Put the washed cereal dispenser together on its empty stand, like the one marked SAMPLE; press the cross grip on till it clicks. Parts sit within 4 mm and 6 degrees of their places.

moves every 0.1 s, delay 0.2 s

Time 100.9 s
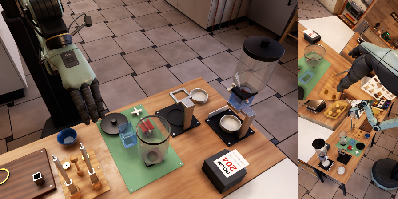C547 R456621365500600500554500416115t519487648i527625649m505626650r484626645e411634430

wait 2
Ri501500500m501500500r500488501
Ri502500500m502500500r500451492
Ri503500500m502500500r502430465
Rm502500500r503441438
Rr504473445
hold
Rr500500491
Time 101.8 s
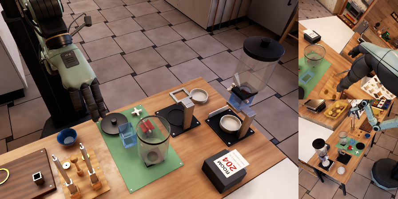C547 R456621365500600500554500416115t519487647i530625649m508626650r487549589e411634430

Ri500499500
R501504502t500504501i500494501m500496500
R504510504t500507501i500491501m500493500
R508521509500502499500t500510501i500489500m500490500
R511533514500503498500t500510500i500489500m500489500
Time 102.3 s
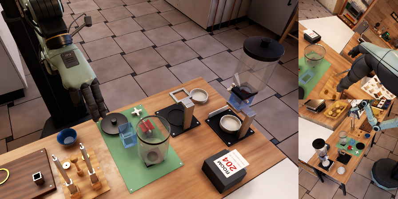C547 R456622366500600500554500416114t520489648i530621650m508623650r487549580e411635432

R513541517499503497500t500510500i500497500m500489500
R513545519499503497500t500504500i500497500m500495500
R511546521499504498500t500501500i500499500m500499500
R510546523500504498500t500506501i500495500m500498500r500500499
R511546523500503499500t500502500i501499500m500499500r499500500
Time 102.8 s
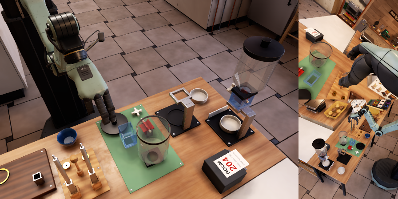C547 R463642374504600499549497413088t520502649i530610650m508609650r487549580e407651448

R512545523500503500500t500505500i500498500m500497500r500500499
R514545522501503501500t500510500i500495500m500494500r500500497
R517545520501502502500t500498500i500501500m501500500r500500501
R518544516500501503500m500502500r500500501
R518542512500501503500r500500502
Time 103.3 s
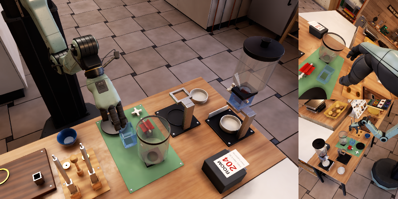C547 R470668387504600499543498410075t520511649i530604650m508605650r487549578e402661465

R514534508501501502500
R508524505
R503513502
hold
hold
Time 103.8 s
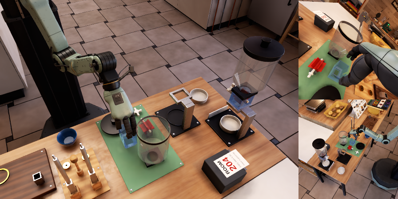C547 R477686392500600500542500409085t520504649i531608650m508608650r486548580e402663471

R500499500
hold
R500504500
R500509500
R500515500
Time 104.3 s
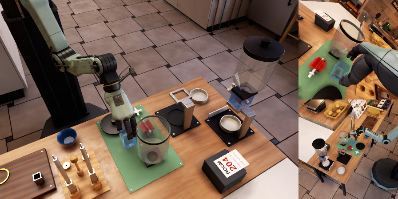C547 R477687392500600500542500409085t520504649i531608650m508608650r486548580e402663471

R500520500
R500520500
R500517500500501500500t500499500
R500511500t500502500i500497500m500496500
R500506500t500506500i500493500m500493500
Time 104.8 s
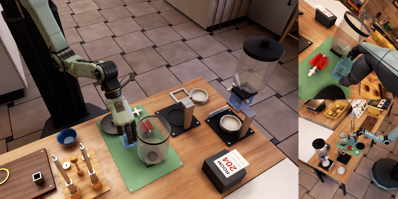C547 R477698392500600501541500409085t520503649i531608650m508608650r486548580e400665473

Rt500509500i500490500m500490500
R500501500t500510500i500490500m500494500
R500500500t500509500i500496500m500495500
Rt500499500i500500499m500499500
Rt500506500i500496500m500496500r500500498
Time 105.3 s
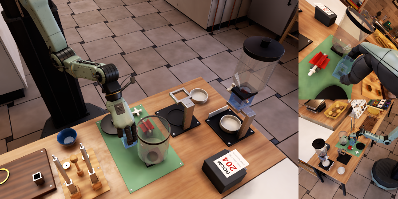C547 R477699392500600500541500409069t520511649i531599650m508599650r486548580e399665473

Rt501514499i499492500m500492499r500500496
Rt501519498i499491499m500491498
Ri499492499r500500496
Rt501520498i499489499m500489498r500500497
R500497500r500500497
R500493500r500501497
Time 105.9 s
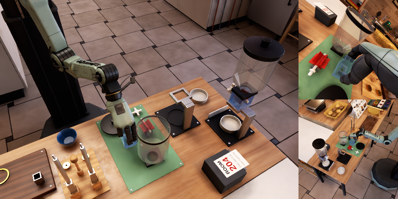C547 R477699392500600500541500409067t520512649i531598650m508598650r486549574e399665473

R498486501500498500500r500501497
R496478502500495500500
R493473506500491499500r500501497
R490472511501486498500
R492474515501483498500
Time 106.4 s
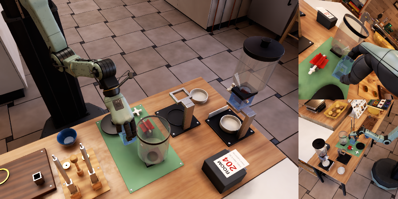C547 R476690393501600500548500412067t520512649i530597650m508597650r486550570e399665472

R496476517501482498500t500520498r500502498
R504478519502482499500
R512478519502482499500
R520477519501481498500
R526477518501481498500
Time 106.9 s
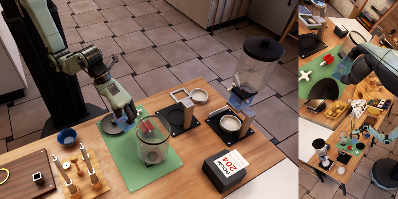C547 R476676403504600502575499433067t520512649i530597650m508597650r486552567e397665471

R530477517502482498500
R533477516502482498500
R536478516502482498500
R538479515502482497500
R539479514501481497500
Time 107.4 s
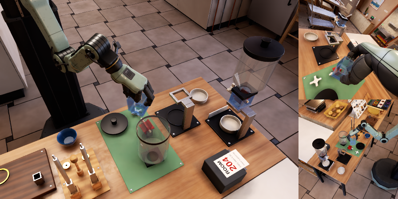C547 R493664412506600506593497464067t519512649i530597650m508597650r486552567e409658463

R539480512501482498500
R539481511501482498500
R538483511502482497500
R536485509502482497500
R534487508501482497500
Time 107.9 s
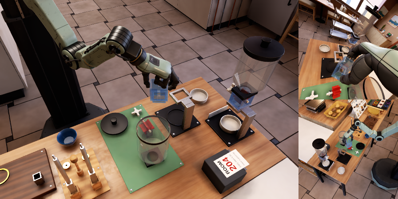C547 R514653419506599510600494499067t519512649i530597650m508597650r486552567e424645455

R531491507501482497500
R527495506501482497500
R522501504501483497500
R517507503501484497500
R511510502501487498500
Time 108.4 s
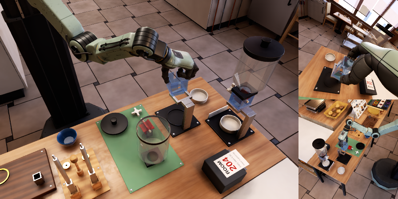C547 R530649423506599515594489533067t519512649i530597650m508597650r486552567e437629448

R505509501500491498500
R501506500500495499500
hold
hold
R500500500
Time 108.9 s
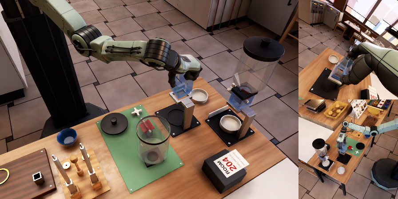C547 R534653424506598516587487547067t519512649i530597650m508597650r486552567e440623446

hold
R500498500
R500496499501501499500
R500495499
R500496500501500500500t502520498i500490499
R500496500501500500500
